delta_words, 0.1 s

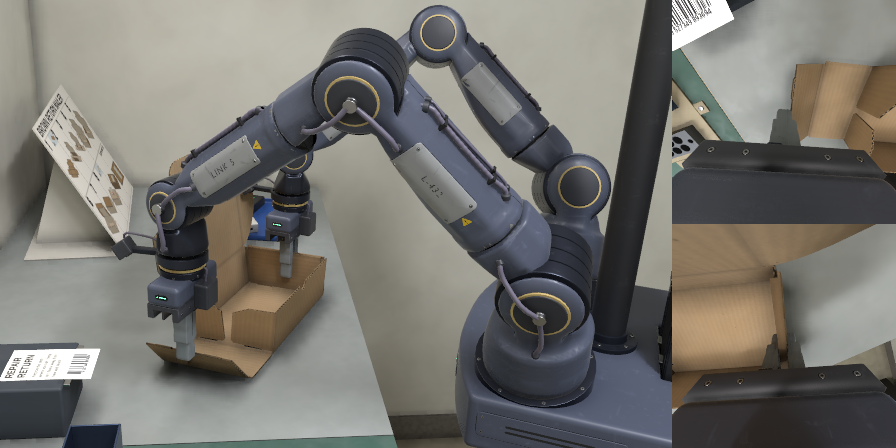R -65 588 1295, -1 100 0, 33 0 94, 9. L -190 564 955, 0 100 -1, 33 1 94, 0. Base. Camera 632, 1 36 93, 100 -4 0

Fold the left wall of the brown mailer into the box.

R right 1 down 3 near 1 tipright 1 close 9 L right 9 up 8 away 24 tipaway 0 open 1 B500500500
